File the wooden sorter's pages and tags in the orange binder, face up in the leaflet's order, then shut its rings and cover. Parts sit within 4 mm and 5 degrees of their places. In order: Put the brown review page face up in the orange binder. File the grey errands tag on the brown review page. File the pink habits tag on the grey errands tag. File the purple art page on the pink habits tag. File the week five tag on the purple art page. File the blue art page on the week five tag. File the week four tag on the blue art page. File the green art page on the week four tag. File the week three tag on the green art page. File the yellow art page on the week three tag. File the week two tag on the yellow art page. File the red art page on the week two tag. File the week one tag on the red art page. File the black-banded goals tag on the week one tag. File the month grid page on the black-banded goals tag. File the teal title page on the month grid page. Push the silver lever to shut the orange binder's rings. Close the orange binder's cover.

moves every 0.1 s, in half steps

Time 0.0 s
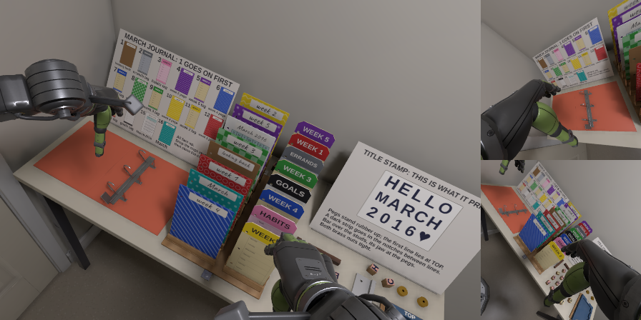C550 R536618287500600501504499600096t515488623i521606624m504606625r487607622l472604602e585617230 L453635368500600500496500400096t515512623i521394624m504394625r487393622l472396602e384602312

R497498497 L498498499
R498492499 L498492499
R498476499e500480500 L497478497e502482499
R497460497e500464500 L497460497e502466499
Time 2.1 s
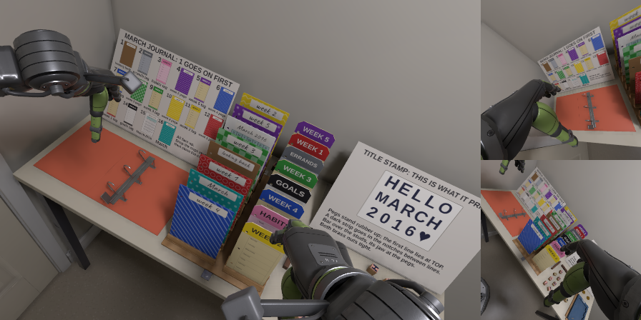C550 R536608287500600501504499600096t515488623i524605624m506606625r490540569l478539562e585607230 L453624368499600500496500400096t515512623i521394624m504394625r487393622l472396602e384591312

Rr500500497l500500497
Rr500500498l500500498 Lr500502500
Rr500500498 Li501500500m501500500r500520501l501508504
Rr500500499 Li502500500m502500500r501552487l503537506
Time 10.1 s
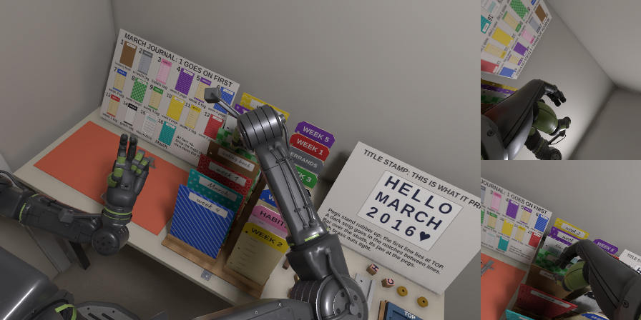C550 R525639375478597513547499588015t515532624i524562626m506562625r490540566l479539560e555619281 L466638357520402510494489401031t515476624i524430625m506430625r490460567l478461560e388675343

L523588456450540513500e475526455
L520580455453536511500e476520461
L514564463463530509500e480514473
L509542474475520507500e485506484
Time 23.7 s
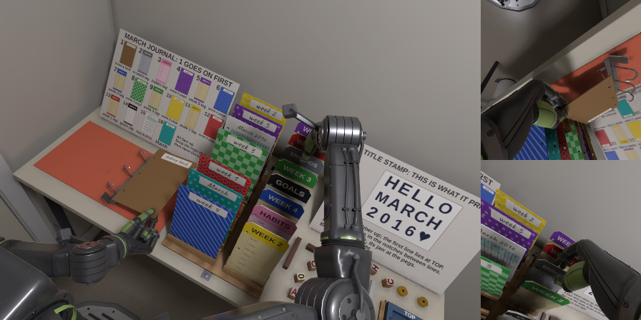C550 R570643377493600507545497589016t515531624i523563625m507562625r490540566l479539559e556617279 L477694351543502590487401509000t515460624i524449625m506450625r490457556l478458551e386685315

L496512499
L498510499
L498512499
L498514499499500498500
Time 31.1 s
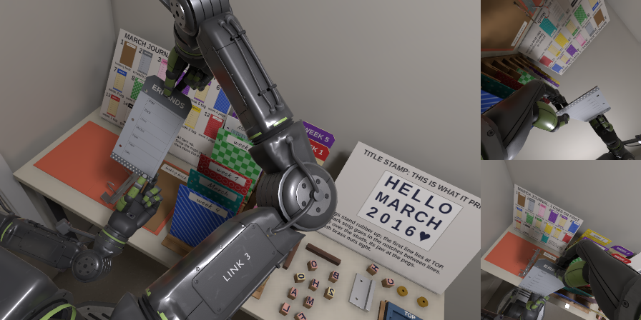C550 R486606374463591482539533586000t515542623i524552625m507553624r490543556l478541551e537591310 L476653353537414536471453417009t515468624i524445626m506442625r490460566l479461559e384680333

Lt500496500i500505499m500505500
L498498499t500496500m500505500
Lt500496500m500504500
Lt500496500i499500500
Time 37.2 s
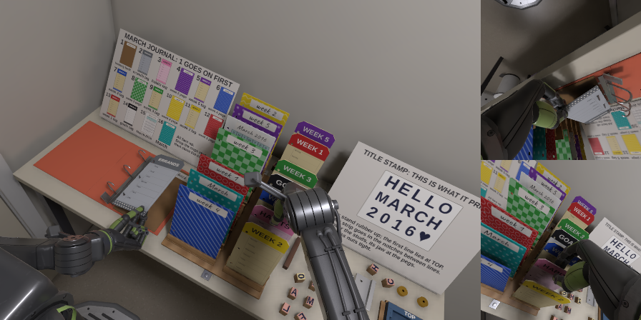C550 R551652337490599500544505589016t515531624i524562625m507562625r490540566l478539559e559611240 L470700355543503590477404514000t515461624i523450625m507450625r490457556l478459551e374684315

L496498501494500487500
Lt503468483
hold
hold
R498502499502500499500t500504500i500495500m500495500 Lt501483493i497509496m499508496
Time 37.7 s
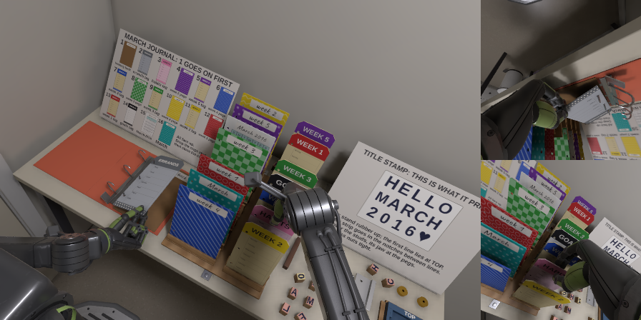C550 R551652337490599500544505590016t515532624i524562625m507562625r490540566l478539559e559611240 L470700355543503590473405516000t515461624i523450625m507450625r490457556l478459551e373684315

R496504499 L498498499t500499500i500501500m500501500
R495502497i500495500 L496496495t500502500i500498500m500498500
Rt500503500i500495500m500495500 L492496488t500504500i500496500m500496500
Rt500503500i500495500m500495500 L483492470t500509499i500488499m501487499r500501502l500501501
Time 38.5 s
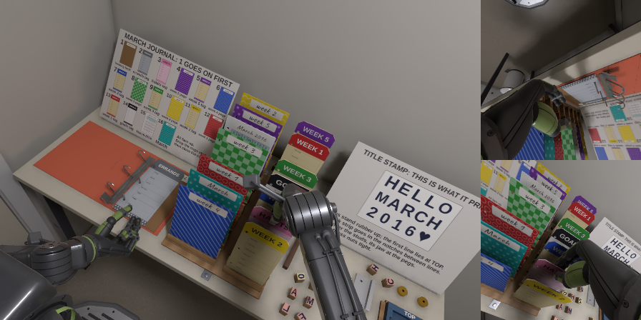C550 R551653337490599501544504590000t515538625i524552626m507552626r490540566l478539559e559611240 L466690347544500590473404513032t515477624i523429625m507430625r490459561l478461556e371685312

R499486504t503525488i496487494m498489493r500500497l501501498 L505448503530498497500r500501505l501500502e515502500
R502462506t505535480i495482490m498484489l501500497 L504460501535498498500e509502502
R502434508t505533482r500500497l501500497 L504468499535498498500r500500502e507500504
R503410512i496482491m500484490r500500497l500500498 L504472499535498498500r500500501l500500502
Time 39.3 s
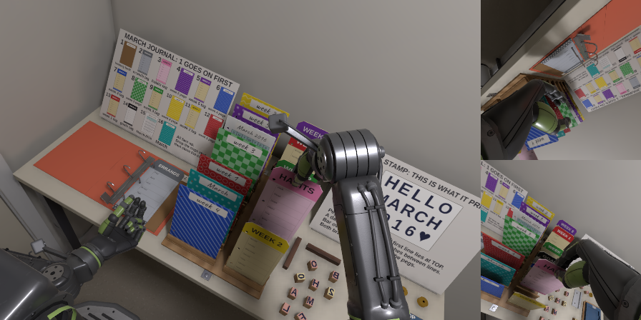C550 R554619342489599501544504590000t515540623i524551625m506551624r490540560l479539554e561606252 L469674348541453578471412462031t515476625i523430626m506430625r490460566l479461560e374685314

R504390515e497458555 L502472501535498498500
R494392521 L502472501537498498500
R478398525496500501500r499501498l500501499 L504472501537500498500
R449422532493500506500 L503472503535500498500e510492528
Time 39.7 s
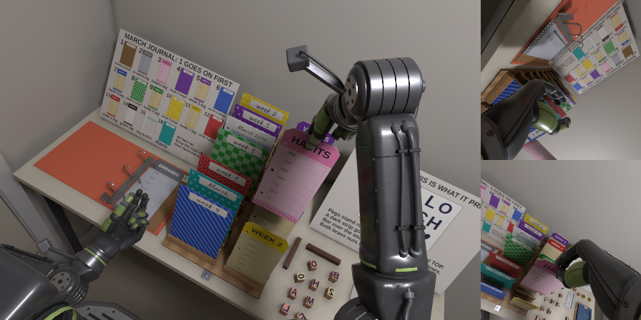C550 R551597346488599499544506590000t515540623i524551625m506551624r490541557l479541552e559597266 L471667347540432562469426440031t515476625i523430626m506430625r490460566l479461560e375684318

R420452540491500511500 L503472503535498498500e513492530
R402474543489500512500r500501499l499501499e474462568 L503470503535498498500e515494529
R397486540489500512500e472462560 L503470503535498498500
R397488538489500514500e469460553 L502476501529500498500
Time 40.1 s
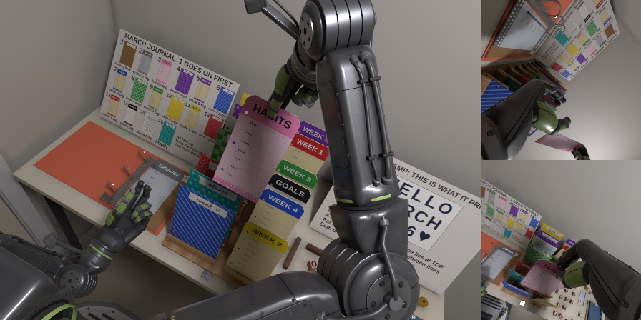C550 R530592356478597491542518589000t515540623i524551625m506551624r490542556l478542551e554588281 L472660348538418543469445422031t515476625i523430626m506430625r490460566l479461560e378683324

R397490538489500514500r500502499e465460552 L502482499520500498500
R397496540489500514500e461472559 L500490500
R397504540489500514500e458486564
R399520540489500514500e460496562
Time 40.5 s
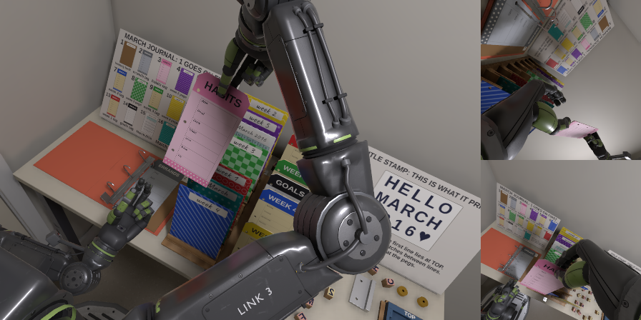C550 R508592365469593483540529587000t515540623i524551625m506551624r490543556l478542551e546582295 L472659348537415538469450419031t515476625i523430626m506430625r490460566l479461560e379682327

R402536537491500513500
R410550535491500511500
R417556530493500510500
R436546523494500508500
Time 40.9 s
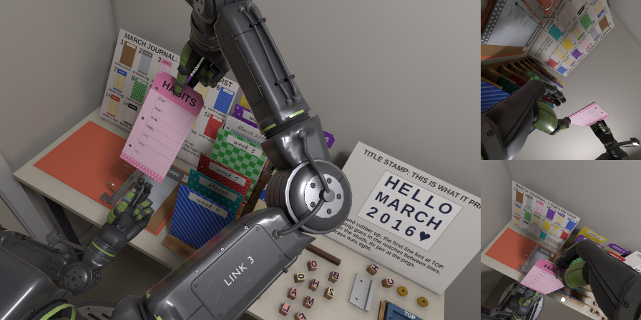C550 R491601372462590477537538585000t515540623i524551625m506551624r490543556l478542551e538585306 L472659348537415538469450419031t515476625i523430626m506430625r490460566l479461560e379682327

R458530512495500506500
R479512506
R494502500
hold
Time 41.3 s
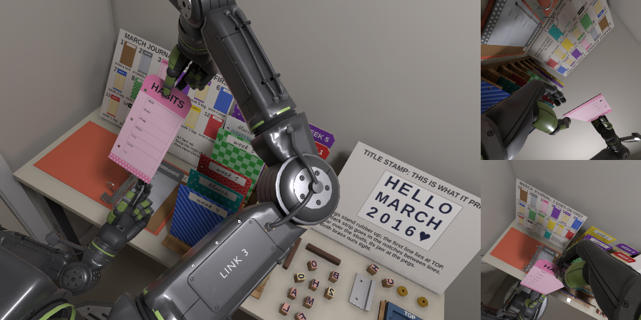C550 R486606374460588475536540584000t515540623i524551625m506551624r490543556l478542551e536587309 L472659348537415538469450419031t515476625i523430626m506430625r490460566l479461560e379682327

hold
hold
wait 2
R499498496
hold
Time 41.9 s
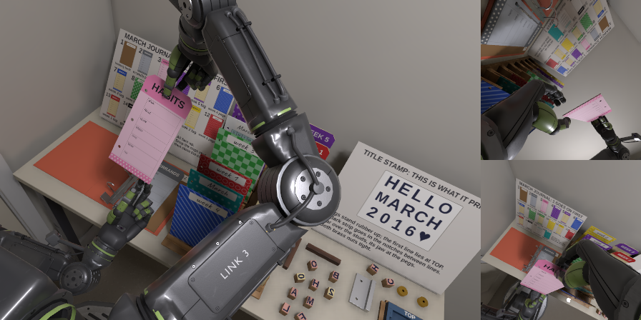C550 R486606374460588475536540584000t515540623i524551625m506551624r490543556l478542551e536587309 L472659348537415538469450419031t515476625i523430626m506430625r490460566l479461560e379682327

hold
hold
L502490501500498500500t500494500i500507500m500504501
L508482506
L514472511501496502500i500507499m500505500
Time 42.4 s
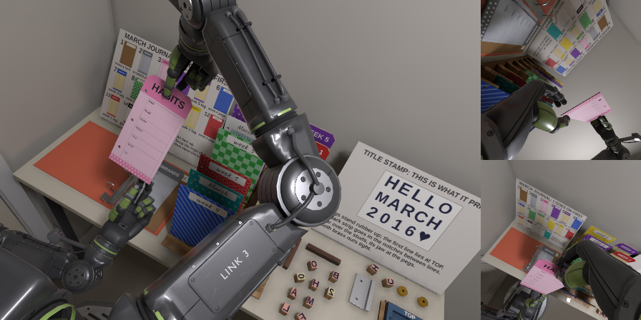C550 R486606374460588475536540584000t515540623i524551625m506551624r490543556l478542551e536587309 L473657349537415539470450419022t515472625i523436626m506433626r490460566l479461560e380682327

L514466513501496502500t500495500i500507500m500506500
L509472510t500496500i500506500m500506500
L504482507t500495500i500505500m500506500
L501490502t500495500i500507500m500506500
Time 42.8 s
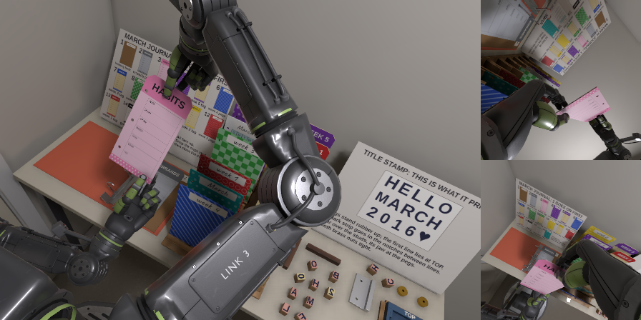C550 R486606374460588475536540584000t515540623i524551625m506551624r490543556l478542551e536587309 L476652351537416539471450418010t515467625i523443626m506440626r490460566l479461560e383682327

L500494500t500495500i500506500m500506500
Lt500495500i500506500m500506500
Lt500495500i500504499m500506499
Lm500505499
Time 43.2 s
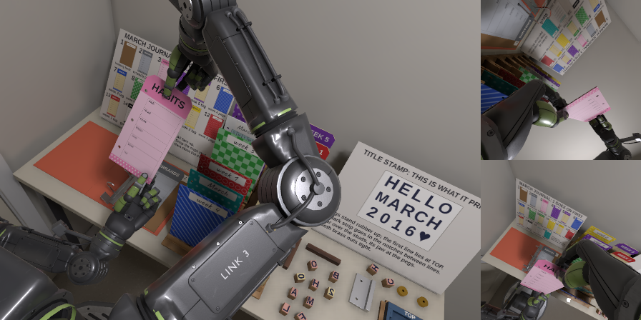C550 R486606374460588475536540584000t515540623i524551625m506551624r490543556l478542551e536587309 L476651351537416539471450418000t515462625i524448626m507447625r490460566l479461560e383682327

Lt501486495i498509497m499506497r500500499l500500499
Lt503473487i496515493m499511493r500500497l501500497
Lt505464479i494520490m498516489
Lt505465480m498515490r500500497
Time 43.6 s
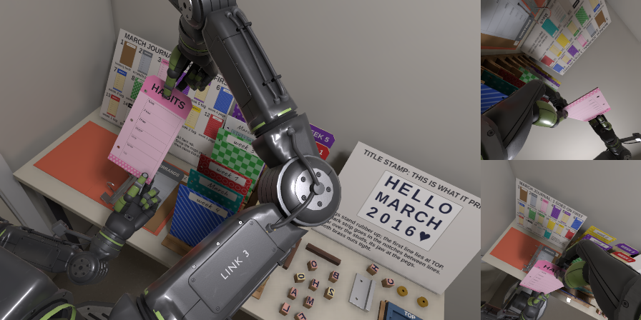C550 R486606374460588475536540584000t515540623i524550625m506551625r490543556l478542551e536587309 L476651351537416539471450419000t515460624i525450625m507449624r490460563l479461557e383682327

Lt505464480i493519491m497515491r500500497l501500498
Ll501500498
Li493520490r500500497l500500498
Lr500500497l500500498
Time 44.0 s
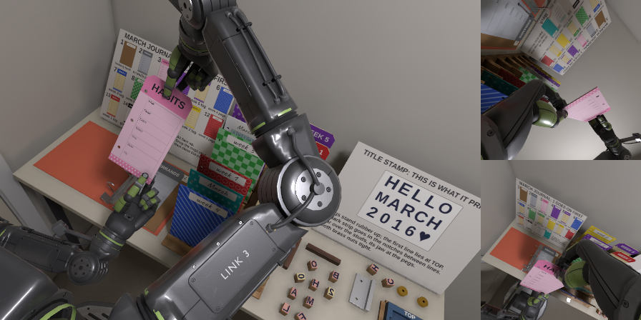C550 R486606374460588475536540584000t515540623i524550625m506551625r490543556l478542551e536587309 L476651351537416539471450419000t515460624i524450626m507449624r490460560l479461555e383682327

hold
Lr500499497l500499498
hold
hold
L499500496r499499499l500499499
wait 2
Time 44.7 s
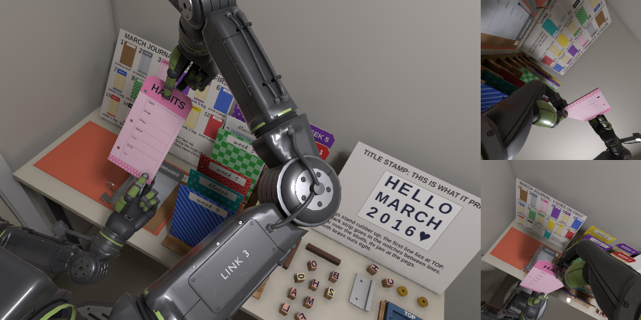C550 R486606374460588475536540584000t515540623i524550625m506552625r490543556l478542551e536587309 L476651351537416539471450419000t515460624i525450626m507449624r490458556l478459551e383682327

Lt506464480r500498499l500499499
hold
R498498499t502518493i497491496m499491496 L497500497
R497500497t499500500i500499500m500499500 L494502495
R497502497t500498500i500502500m500502500 L494504495
R494504495t500496500i500505500m500504499 L494506495
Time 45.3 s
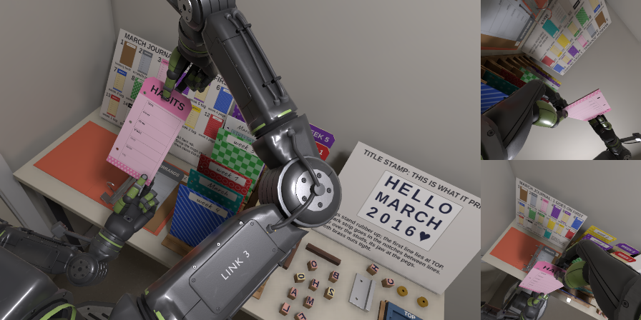C550 R486606374460588475536540584000t514538624i524551625m507553625r490543556l478542551e537588309 L476652351537416539471450419000t515460624i525451625m507449624r490457556l478458551e382682327

R499496498t501493499i501508499m500509499r500499502l500500501 L491512492
R507478504t501492500i500510500m500509500r500496504l501498505 L488524489498500501500
R527476515504500499500t500495501m500506501r500499505l501499503 L486532489490500501500
R553492531509502495500t500499501r500497505l501498505 L488534493476498503500
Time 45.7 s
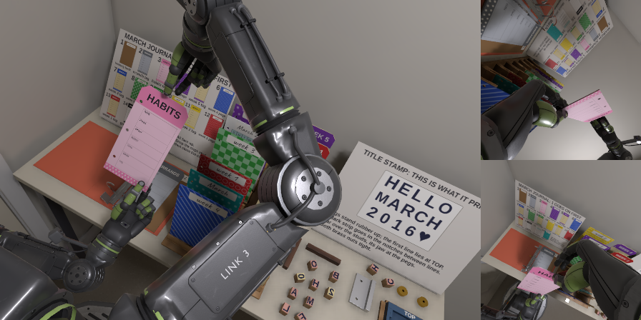C550 R488604376460588476536539584016t515530624i524561625m507562625r490541559l478540554e536587309 L474657349538417542471447420000t515460624i525451625m507449624r490457556l478458551e380683325

R572514541515502494500r500500506l500500503 L493534498468498503500e493506475
R579532544518504491500 L496530499466500504500e496506478
R581540543518504491500l500500502 L498528501464500504500e493506477
R579542542518504491500r500500502 L497528503464500504500
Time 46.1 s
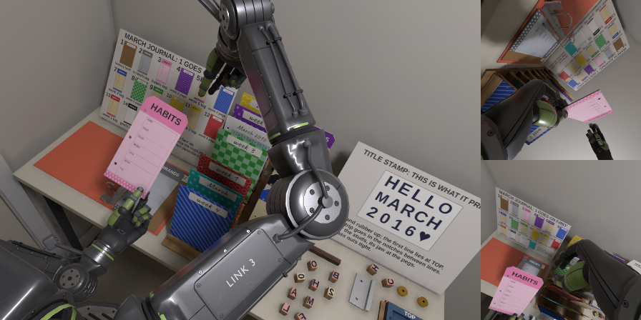C550 R506610385465593488540527587016t515531624i524562625m507562625r490540565l478540558e541591306 L473666350540432562474427437000t515460624i525451625m507449624r490457556l478458551e379684319

R577540542518504491500 L495528504464500504500t507464480i492520490
R575542543518504491500e516526485 L494528502464500504500
R575542545520504490500l501499501e514526490 L495526504464500504500
R577542544520504490500e512528490 L495526504466500504500
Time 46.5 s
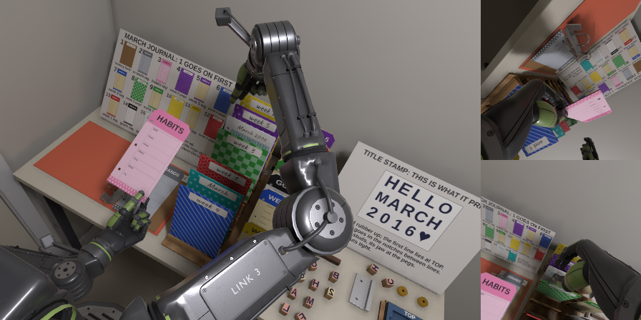C550 R524619396471596501544512589016t515531624i524562625m507562625r490540566l478540559e544597303 L472673351542453578478411459000t515460624i524451625m507449624r490457556l478458551e378685314

R575546543519504492500 L495528504466500504500
R570552540517504493500 L493528506464500504500
R553544531515504494500 L495526506464500504500
R523532514 L495526504466500504500e508502500
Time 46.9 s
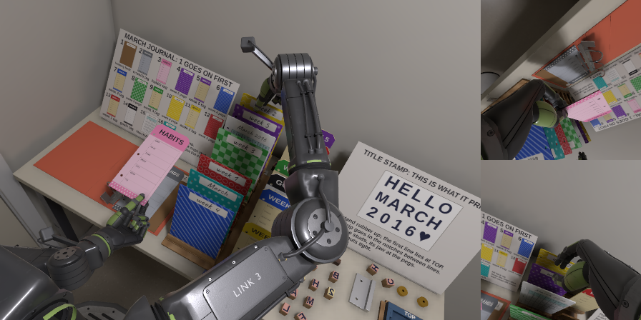C550 R540630404477596513547499588016t515531624i524562625m507562625r490540566l479539559e545604302 L472680353543478587481403485000t515460624i524451625m507449624r490457556l478458551e379685311

R503518503 L495532504466500504500
R496510499 L493542506466502504500
R496502499 L495542504474500503500
R498500499 L497534503488500501500
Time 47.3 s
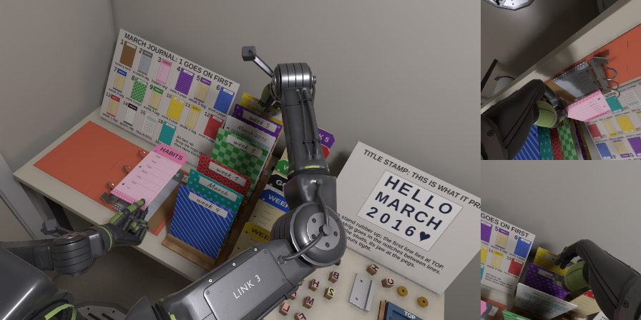C550 R541633405477596514547498588016t515531624i524562625m507562625r490540566l479539559e546606302 L471690354544500590484402508000t515460624i524451625m507449624r490457556l478458551e379686310

L498522501496500501500
L498512499
L498504499
hold
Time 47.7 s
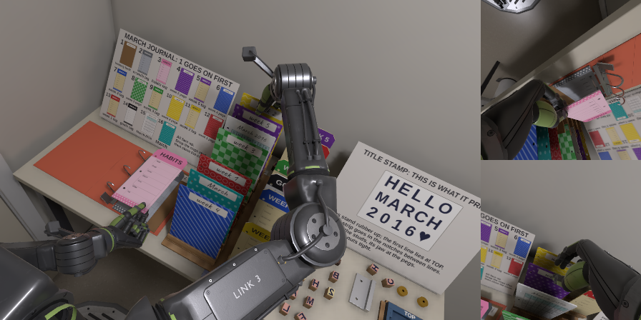C550 R541634405477596515547498588016t515531624i524562625m507562625r490540566l479539559e546606302 L471694354544502590485402510000t515460624i524451625m507449624r490457556l478458551e378686310

hold
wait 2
R496496499 L498496501t508463479i493521489m498514492
hold
R496496499
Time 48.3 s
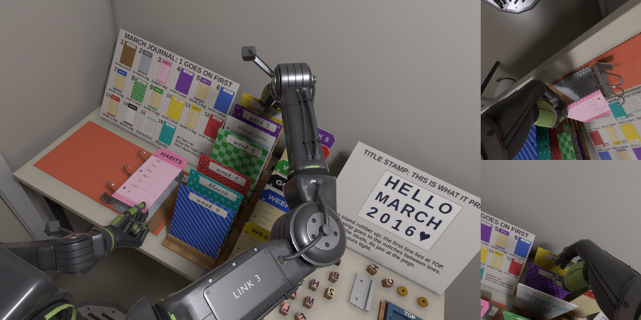C550 R541633405477596515547498588016t515531624i524562625m507562625r490540566l479539559e546606302 L471693354544502590485402510000t515460624i523451625m507449625r490457556l478458551e378686310

hold
hold
R498506499501500498500 L494506500498500494500
R497518497 L492512500497498488500
R496524495 L492512500497498488500
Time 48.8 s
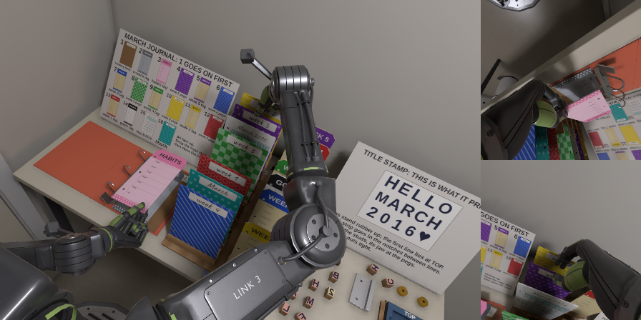C550 R541635405478596515547497588016t515531624i524562625m507562625r490540566l479539559e546607302 L470695355543502590481402511000t515460624i523450625m507449625r490457556l478458551e376685310

R496524495 L496510499497498490500
R496524495 L496510499
R496518495 L496510499501500498500
R497510497 L498510499
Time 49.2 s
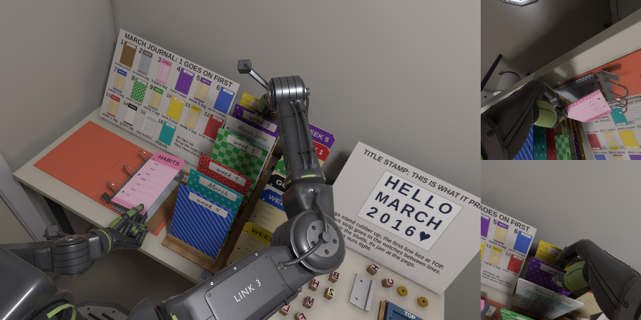C550 R541641404478596515548497588016t515531624i524562625m507562625r490540566l479539559e547610300 L470698355542501591477404512000t515460624i523450625m507449625r490457556l478458551e374685309

L498510499499500498500e496500507
L498508499496500495500
R496496499 L496504501495500489500
L496500501493500483500
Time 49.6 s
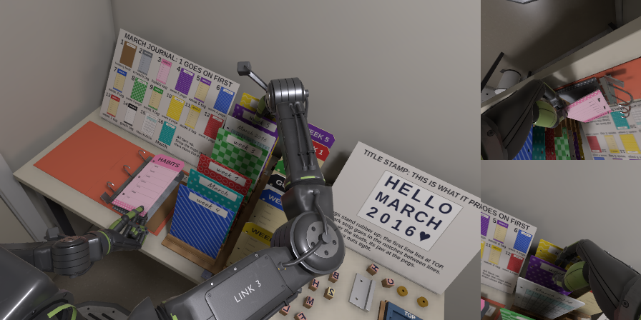C550 R541641404478596515548497588016t515531624i524562625m507562625r490540566l479539559e547610300 L470700355542501591472405514000t515460624i523450625m507449625r490457556l478458551e373685310

L496498501492500481500
L496498501495500489500
hold
hold
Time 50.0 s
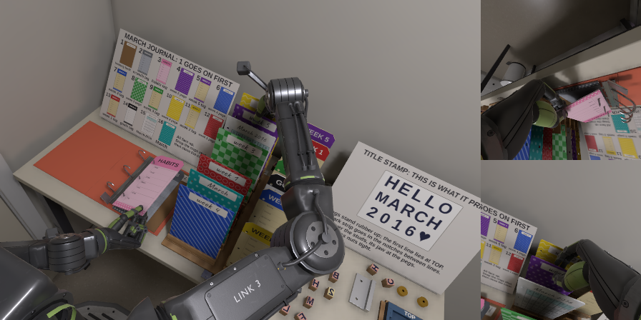C550 R541641404478596515547497588016t515531624i524562625m507562625r490540566l479539559e547610300 L469700355542501591465408518000t515460624i523450625m507449625r490457556l478458551e370685309

R498500499t500505500i500496500m500495500 Lt506471486i496516492m498511494
R497504497 L497498497t502490497i499506498m499504498
R497502497502500499500t500505500i500496500m500495500 L496498495t500501500i500499500m501499500
Rt500505500i500496500m500494500 L492496488t501503500i501497500m503497500
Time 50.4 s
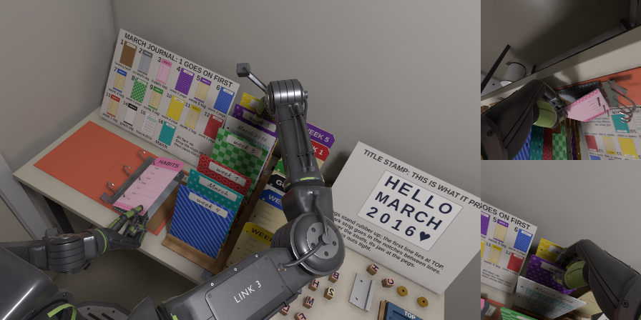C550 R541642404478596515547497588008t515535624i524559625m507558625r490540566l479539559e547611300 L469700355542501591465408518000t514461624i523449626m505448625r490457556l478458551e370685309

Rt500505500i500496500m500495500 L482490468t501504499i500492501m501495499
Rt500505500i500496500m500494500 L475482451t501515499i501480499m500483500r500502504l500502504
Rt500505500i500495500m500498500 L481460464502500499500t501518499i501479497r500501503l500501503e491498484
Rt500500499i500495500m500499499 L492440488506500500500t500510500i500484498r500502507l501502506e508500500
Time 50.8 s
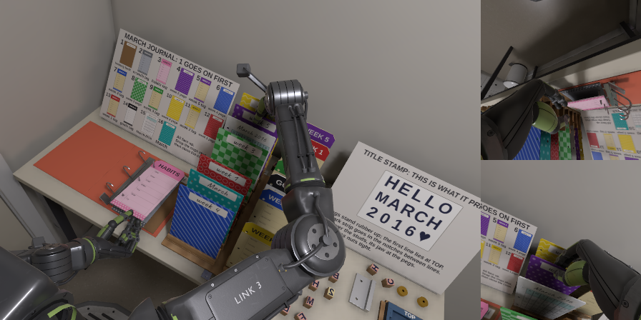C550 R541642404478596516547496588000t515539625i524555625m507553626r490540566l479539559e547611300 L466697348543502590465408518017t515471624i523440627m507437624r490458558l478459553e367685305

R498494501t501515495i498495498m499492496r500500498l500500499 L501438502519498501500i500493500r500500504l501500503e516502499
R499486502t503529487i496489495m498486492r500500497l500500498 L505448503531496499500t500497501i500499502r500500504l500500503e516504497
R499460502501500498500t505539479i495485492m498482489l501500497 L506460498535496500500i500502500r500500502l500500502
R498432501503500497500t505536480i496484492m499482489r500500497e497468505 L504468499535496500500r500500502
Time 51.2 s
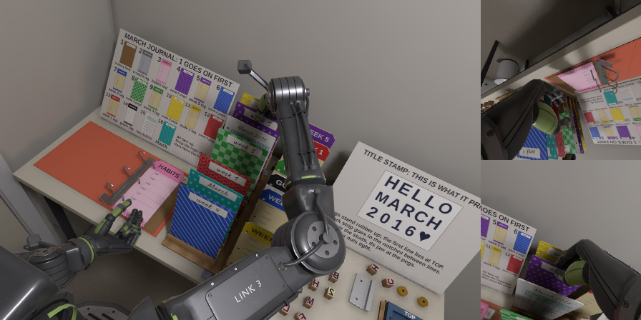C550 R541639405479596516547496588000t514542624i522553625m504553626r490540564l479539558e547609300 L467683348541484590465406499032t515477624i523429626m507430625r490459563l478460557e370685304

R495406497507500496500i498483491m500481488r500500497l501501497e499456502 L504470499537498500500
R494392495511500495500i501480490m499482489r500500497e501454496 L504472499537498500500r500500502l500500501
R495388489513500494500r500500497l500500498e502458493 L502474501536496502500r500501501
R495384489515500494500t502534481i498481491r500500497l500500498e500456494 L504472501536496502500r500501501
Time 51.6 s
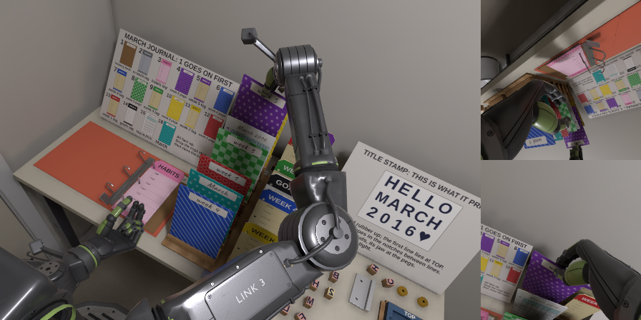C550 R540616404482596523547487587000t517542624i524554625m507552625r490540561l479540555e547599299 L468676347539460583465410473031t515476625i523430625m507430625r490459565l478460559e371685305

R492388488514500492500e499456490 L504472501535498500500l501501501
R490388486515500494500i496483491r500501497l500501498 L504470501535498500500
R480392483512500497500i499481491 L503472503535498500500
R464402477504500501500 L505472503535498500500
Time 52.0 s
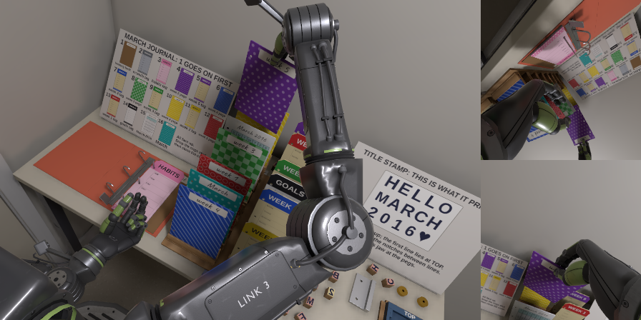C550 R539593401486593533546477585000t517542624i525553625m507552625r491541557l479540552e546590298 L470669347538439569466421449031t515476625i523430625m507430625r490460566l479461560e373685309

R437432468494500508500t501535480i495484492m497482489r499501499l500501499 L505472503536496502500
R412466461484500515500 L503470503538496501500
R402490458476498519500i498482491r499501499l500501499e482472509 L503470503535498500500
R400502456473498522500 L503472503534498501500
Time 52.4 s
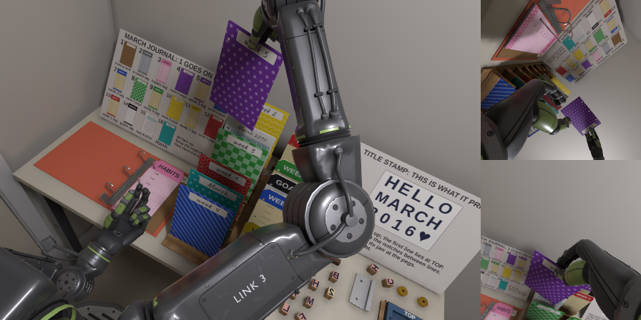C550 R521584393477594524548490587000t516543624i521554625m506552625r490542556l478541551e543583300 L471663348537422551468438429031t515476625i523430625m507430625r490460566l479461560e375685315

R400510456473498522500 L502476501529498500500
R402516458473498522500i499480491m498483490r500502499 L502482501521498500500
R407532458475498522500 L500490500511498501500
R412548461476498519500t501534481i499481491
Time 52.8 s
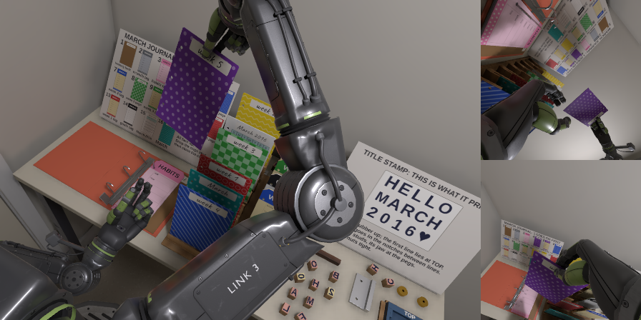C550 R500589384461592505546515588000t516542624i524553625m507552626r490543556l478542551e540582303 L472659348537415538469450419031t515476625i523430625m507430625r490460566l479461560e377684318

R420564463478498517500i496484492
R428570467480498516500
R445558476485498513500e502528508
R464536485492498509500i495487493m497481488
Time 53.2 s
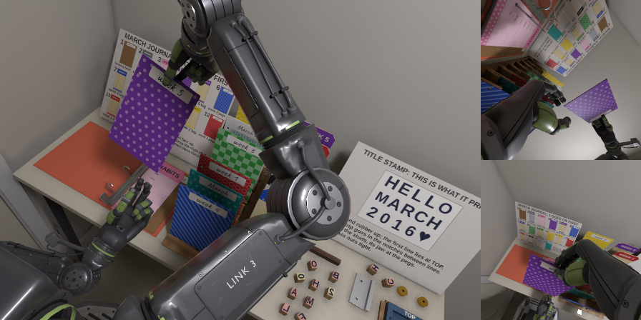C550 R484603377450586492542532585000t516542624i526552625m507552626r490543555l478542551e540589306 L472659347537415538469450419031t515476625i523430625m507430625r490460566l479461560e377684318

R483516490495500504500
hold
R498498499500500500500i497484493
hold
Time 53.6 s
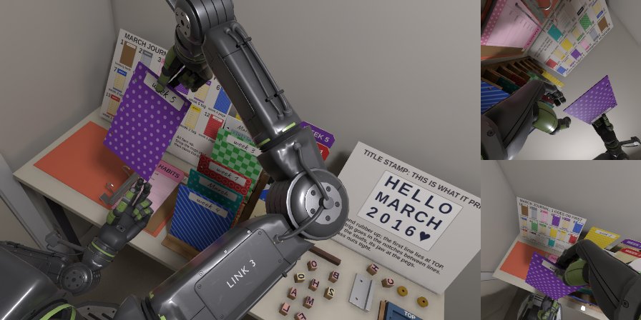C550 R482605376449585490542535584000t515542624i522554625m507552625r490543555l478542551e540590306 L472659347537415538469450419031t515476625i523430625m507430625r490460566l479461560e377684318

L499498502501502498500t500494500i500504501m500504501
Ri494489495 L501496516503508495500e494492531
L503492530503516495500t500494500i500504500m500505500
L508480529503518495500t500495500i500507500m500506500
